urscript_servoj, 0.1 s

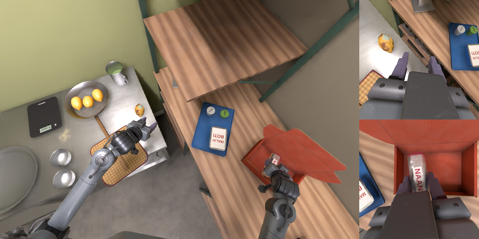R joints -27 -4 25 116 -6 -55 13, 348 -436 146, 50 -28 -82, -49 -87 0, 44. L joints -17 25 -12 123 -17 -53 31, 444 194 230, 68 -18 -71, -26 -97 0, 50. Torso joints 622. Base. Camera 215 9 929, 36 6 -93, 16 -99 0
servoj([-0.4668, -0.0723, 0.4329, 2.0250, -0.1019, -0.9566, 0.2310]) # right
rq_move(137) # right
servoj([-0.3046, 0.4376, -0.2112, 2.1485, -0.2953, -0.9209, 0.5399]) # left
rq_move(119) # left
set_torso([0.622])
set_base([0.000, 0.000, 0.0000])

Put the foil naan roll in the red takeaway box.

servoj([-0.4426, -0.0616, 0.5740, 1.9828, -0.2251, -0.9386, 0.3115]) # right
rq_move(143) # right
servoj([-0.3036, 0.4370, -0.2128, 2.1478, -0.2929, -0.9215, 0.5383]) # left
